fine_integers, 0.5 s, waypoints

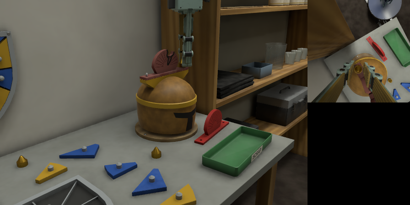R 697 439 239, 0 0 -100, -79 61 0, 33. Camera 49 1241 420, 68 -67 -32, -71 -71 -3
69679,43861,23911,-13808,28177,-27,3317

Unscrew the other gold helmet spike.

69417,44340,23881,-6860,30658,77,3321
